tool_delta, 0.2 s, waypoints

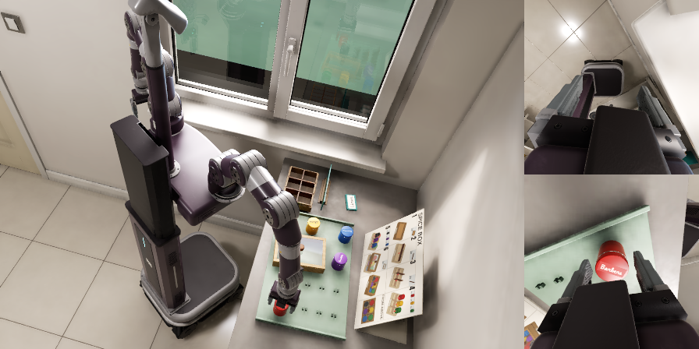R 205 1486 611, 0 100 0, -93 0 37, 72. L -387 1348 1417, 0 100 0, 87 0 49, 94. Base. Camera 1544, 7 77 63, 100 -9 0

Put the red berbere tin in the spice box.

R500500500500500500460 L500500500 B500500500
